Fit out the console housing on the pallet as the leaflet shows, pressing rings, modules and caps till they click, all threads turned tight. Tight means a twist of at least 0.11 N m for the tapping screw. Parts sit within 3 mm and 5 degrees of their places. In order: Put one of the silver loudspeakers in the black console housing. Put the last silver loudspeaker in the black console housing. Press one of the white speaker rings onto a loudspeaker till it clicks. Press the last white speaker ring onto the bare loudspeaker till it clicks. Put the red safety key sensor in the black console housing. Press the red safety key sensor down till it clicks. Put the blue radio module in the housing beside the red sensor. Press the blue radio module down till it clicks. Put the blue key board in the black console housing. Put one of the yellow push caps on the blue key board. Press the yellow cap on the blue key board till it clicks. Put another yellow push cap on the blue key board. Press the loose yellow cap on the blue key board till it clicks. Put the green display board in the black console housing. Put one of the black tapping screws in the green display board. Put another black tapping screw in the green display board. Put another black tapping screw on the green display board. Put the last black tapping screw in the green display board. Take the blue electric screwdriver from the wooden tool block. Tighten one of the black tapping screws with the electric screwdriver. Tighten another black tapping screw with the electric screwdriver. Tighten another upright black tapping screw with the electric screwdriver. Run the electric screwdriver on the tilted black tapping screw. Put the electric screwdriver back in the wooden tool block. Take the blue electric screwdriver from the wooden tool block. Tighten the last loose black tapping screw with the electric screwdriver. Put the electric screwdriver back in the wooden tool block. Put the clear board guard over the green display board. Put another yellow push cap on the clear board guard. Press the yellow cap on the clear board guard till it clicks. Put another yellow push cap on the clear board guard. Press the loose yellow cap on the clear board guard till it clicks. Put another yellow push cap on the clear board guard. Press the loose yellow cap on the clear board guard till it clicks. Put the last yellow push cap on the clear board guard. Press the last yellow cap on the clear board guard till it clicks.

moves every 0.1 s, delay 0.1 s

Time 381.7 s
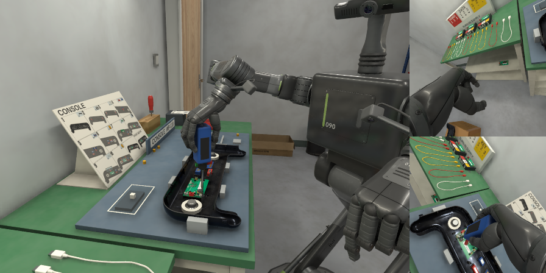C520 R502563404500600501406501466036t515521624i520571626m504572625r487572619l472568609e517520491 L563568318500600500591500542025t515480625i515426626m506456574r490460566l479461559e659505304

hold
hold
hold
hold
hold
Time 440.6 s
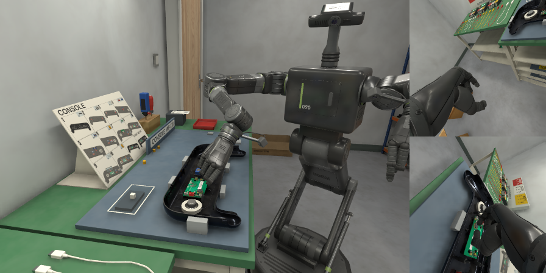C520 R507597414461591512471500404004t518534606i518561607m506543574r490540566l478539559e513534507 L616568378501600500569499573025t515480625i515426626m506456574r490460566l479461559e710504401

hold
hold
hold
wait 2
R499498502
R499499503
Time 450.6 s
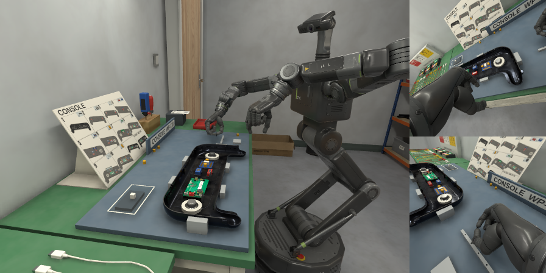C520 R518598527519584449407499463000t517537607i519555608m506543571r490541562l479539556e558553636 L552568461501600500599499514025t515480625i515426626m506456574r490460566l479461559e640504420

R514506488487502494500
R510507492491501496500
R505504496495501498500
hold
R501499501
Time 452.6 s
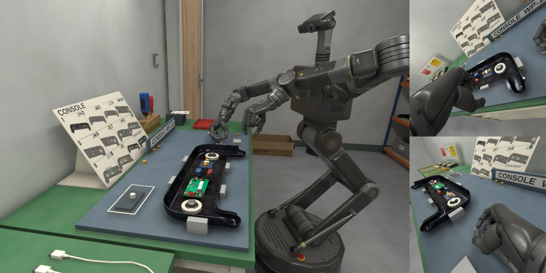C520 R523601521524572435406500466000t517537607i519555608m506543571r490541562l479539556e561562636 L546573466483598491598517510013t515473625i515435626m506456574r490460566l479461559e634503421

L483513522491504519500t500498500i500500499m499500500r500499500l501500500
L483513521492504519500i500499500m500500501r500500501
L483514522491504518500r500500501l500500501
L483514521491504518500e452510519
L483514521491504518500e452513522
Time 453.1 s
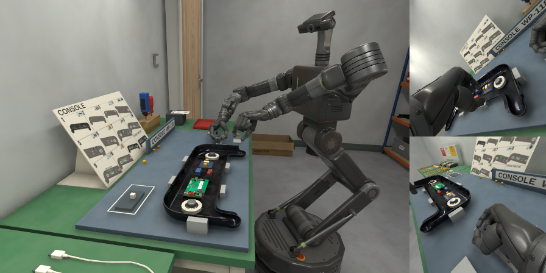C520 R523601521524572435406500466000t517537607i519555608m506543571r490541562l479539556e561562636 L536580476454586478588547498010t515471624i515436625m507456575r490460566l479461560e615508425

L484513520492504517500e456518523
L487511517493503514500e464516520
L491507512495503510500e474509518
L496503506e486503512
L499500502499501502500e495501505
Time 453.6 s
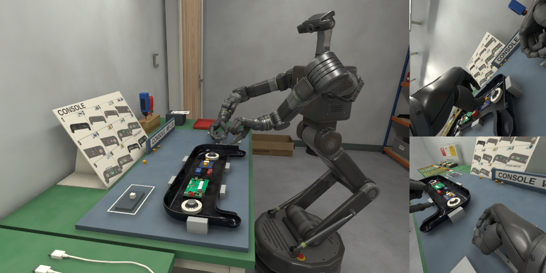C520 R523601521524572435406500466000t517537607i519555608m506543571r490541562l479539556e561562636 L529585484434570473575565487010t515470624i515436625m507457575r490460566l479461560e595515436

L501499500500500501500
hold
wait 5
L501498501
L502498501
hold
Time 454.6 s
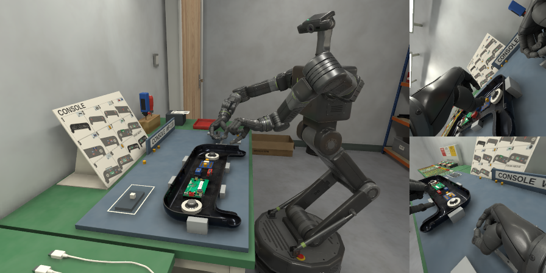C520 R523601521524572435406500466000t517537606i519555608m506543571r490541562l479539556e561562636 L529585484434570473574566487010t515470624i515436625m507457575r490460566l479461560e594515437

hold
hold
R501500501497500502500
R501501502493500504500
R501502504491500505500
R501502504491500505500
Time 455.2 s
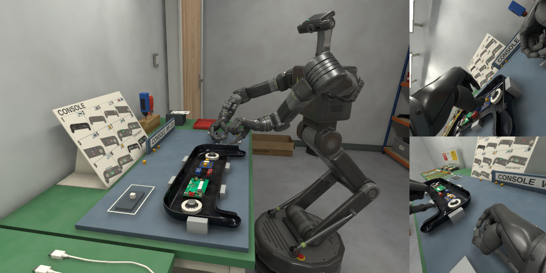C520 R523601522521569431406495466000t517537607i519555608m506543571r490541562l479539556e563564637 L529585484434570473574566487010t515470624i515436625m507457575r490460566l479461560e594515437

R501501502494500503500
R501500501
hold
hold
hold
hold
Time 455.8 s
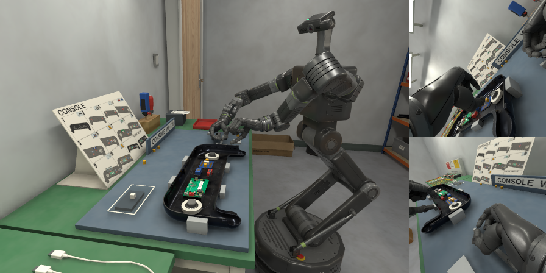C520 R523601522519565426406489466000t517537607i519555608m506543571r490541562l479539556e566568639 L529585484434570473574566487010t515470624i515436625m507457575r490460566l479461560e594515437

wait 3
R501498500
R501498499
hold
R501499500
hold
hold
R500501501
R500502501
R500502501
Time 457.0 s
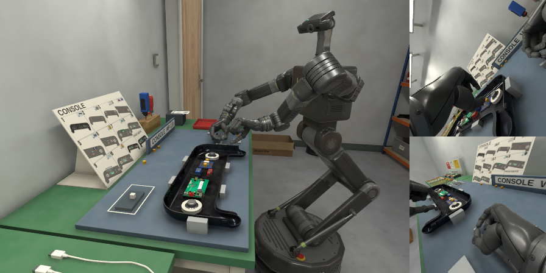C520 R523601522519565426406489466000t517537607i519555608m506543571r490541562l479539556e566568639 L529585484434570473574566487010t515470624i515436625m507457575r490460566l479461560e594515437

R501501500
hold
R501500500
hold
hold
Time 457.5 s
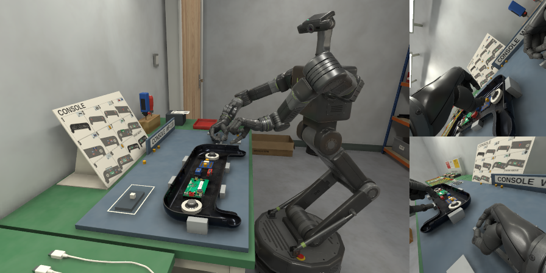C520 R523603522519565426406489466000t517537606i519555608m506543571r490541562l479539556e566569638 L529585484434570473574566487010t515470624i515436625m507457575r490460566l479461560e594515437

hold
hold
hold
R501499501
hold
hold
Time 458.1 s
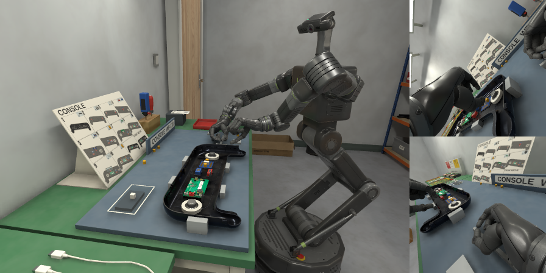C520 R523603522519565426406489466000t517537606i519555608m506543571r490541562l479539556e566569638 L529585484434570473574566487010t515470624i515436625m507457575r490460566l479461560e594515437

Rt500501500
Ri500499500
R501499501t500499500i500501500
Rt500498500i500502500
Rt500497500i500503500
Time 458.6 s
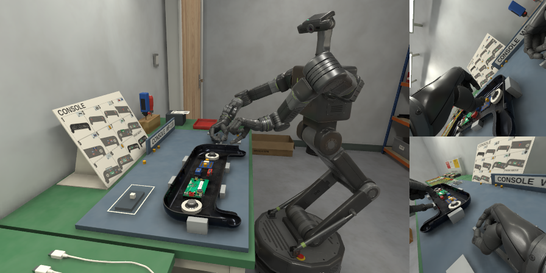C520 R523603522519565426406489466000t517537607i519555608m506543571r490541562l479539556e566569639 L529585484434570473574566487010t515470624i515436625m507457575r490460566l479461560e594515437

Rt500496500i499506500m500500501r500500501l500500501
Rt500498500m500500502r500500502l500500502
Rt500499500m500500502
Rm500500502r500500502l500500502
Rm500500502
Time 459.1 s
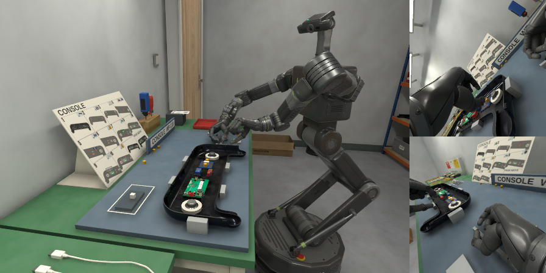C520 R523603522519565426406489466004t517533607i518562608m506543573r490541565l478539558e566569639 L529585484434570473574566487010t515470624i515436625m507457575r490460566l479461560e594515437

Rr500499501
Rr500499501
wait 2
R502489502t500494500i499505500
R502479507502501500500t500488501i499511500
R503475524507502501500t499487500i499512499
R506478540512503502500t499492500
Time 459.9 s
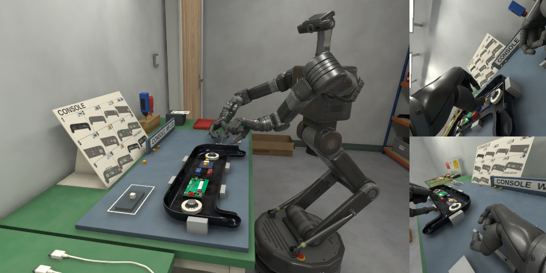C520 R523598524518566428406490467017t517525607i517569608m506543574r490540566l478539559e566567640 L529585484434570473574566487010t515470624i515436625m507457575r490460566l479461560e594515437

R507479551514504502500t499497499
R508479553514504502500e511465536
R507480554515503502500e514465534
R507481553515503501500e517468532
R507481553515504501500
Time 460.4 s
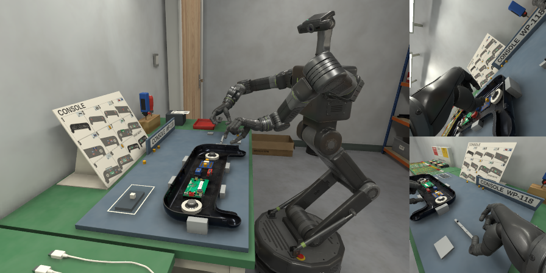C520 R526589550511582444404494471024t516520606i517575607m506543574r490540566l478539559e570553656 L529585484434569473574566487010t515470624i515436625m507457575r490460566l479461560e594515437

R507481552515504501500
R507480552515504502500
R507480553515503502500
R507481552515503502500
R507481553515504501500
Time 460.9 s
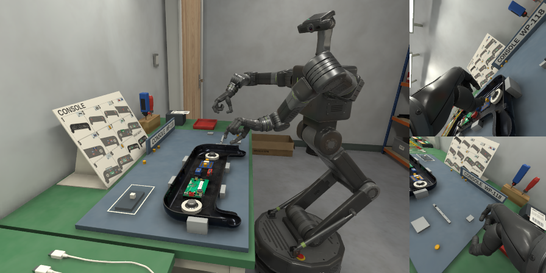C520 R528580577505594466403497477024t516520606i517575607m506543574r490540566l478539559e581541670 L529585484434570473574566487010t515470624i515436625m507457575r490460566l479461560e594515437

R507481552515504501500
R506481552515504502500
R506481551515504502500
R506482548514504502500
R506486538511503501500
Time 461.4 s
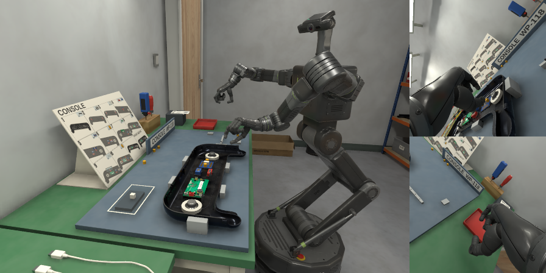C520 R532570606500600492401499485024t516520606i517575607m506543574r490540566l478539559e597533681 L529585484434569473574566487010t515470624i515436625m507457575r490460566l479461560e594515437

R504490527508502500500
R502494514505501500500
R500497505
hold
hold
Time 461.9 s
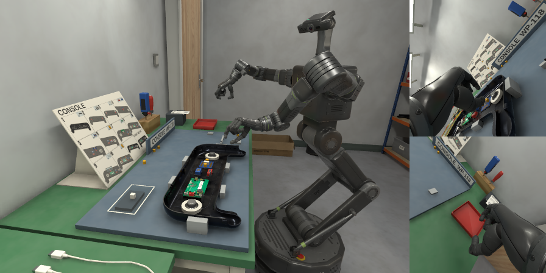C520 R532568614500600500401500486024t516520606i517575607m506543574r490540566l478539559e601533682 L529585484434569472574566487010t515470624i515436625m507457575r490460566l479461560e594515437

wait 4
R501499498
hold
hold
hold
B500500496
B500500483
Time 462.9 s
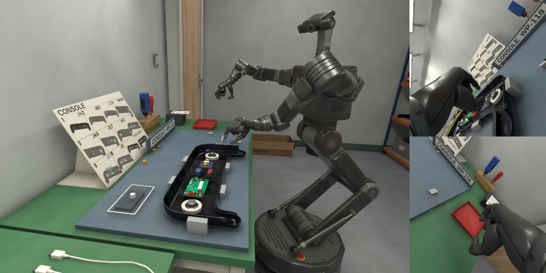C520 R532568614500600500401500486024t516520606i517575607m506543574r490540566l478539559e600533682 L529585484434569472574566487010t515470624i515436625m507457575r490460566l479461560e594515437

B501500465
B501500450
B501500440
B500500436
R501499500 B500500440
